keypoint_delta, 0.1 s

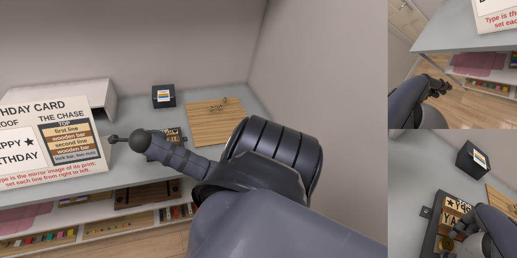R -163 619 438, 0 100 0, 7 0 100, 11, tips 16 29 124, 15 65 125, 7 44 66, -10 42 59, -21 41 53. L -599 556 2, 0 100 0, 87 0 -49, 96, tips 15 12 123, 21 -106 124, 4 -106 125, -13 -107 122, -28 -104 102. Base. Head -60 48. Camera 655, 0 75 67, 100 0 0

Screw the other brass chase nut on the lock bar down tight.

R500500500500501496501501505t500499500i500501500m500500498r500500499l499500499 L500499500 B500500500 E500500
